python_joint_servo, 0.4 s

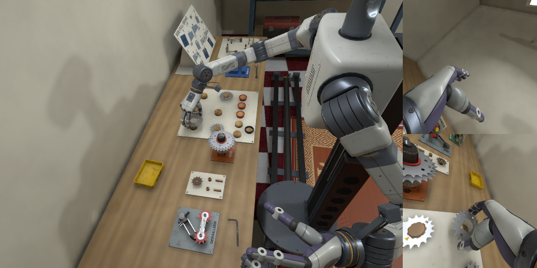R joints 46 33 -57 87 67 -57 -22, 576 -89 63, 1 1 -100, 49 87 1, 82, tips 15 -1 124, 24 96 125, 6 96 125, -10 42 58, -22 41 52. L joints -44 13 81 135 114 -22 29, 257 538 448, 95 -30 14, -24 -91 -35, 96, tips 15 12 123, 21 -106 124, 4 -106 125, -13 -107 122, -28 -104 102. Torso joints 778. Base. Camera 287 715 890, 21 -64 -74, -97 -21 -9
right.servo_j([0.808, 0.574, -1.001, 1.520, 1.177, -0.992, -0.381])
right.gripper.move(0.082)
right.move_thumb(0.015, -0.001, 0.124)
right.move_index(0.024, 0.096, 0.125)
right.move_middle(0.006, 0.096, 0.125)
right.move_ring(-0.010, 0.042, 0.058)
right.move_little(-0.022, 0.041, 0.052)
left.servo_j([-0.765, 0.221, 1.413, 2.351, 1.990, -0.389, 0.512])
left.gripper.move(0.096)
left.move_thumb(0.015, 0.012, 0.123)
left.move_index(0.021, -0.106, 0.124)
left.move_middle(0.004, -0.106, 0.125)
left.move_ring(-0.013, -0.107, 0.122)
left.move_little(-0.028, -0.104, 0.102)
torso.move(0.778)
base.move(0.000, 0.000, 0.000)

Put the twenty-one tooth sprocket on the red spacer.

right.servo_j([0.789, 0.574, -1.011, 1.843, 0.886, -1.130, 0.116])
right.gripper.move(0.067)
right.move_thumb(0.015, 0.006, 0.125)
right.move_index(0.023, 0.093, 0.126)
right.move_middle(0.007, 0.091, 0.125)
right.move_ring(-0.010, 0.041, 0.058)
right.move_little(-0.021, 0.040, 0.053)
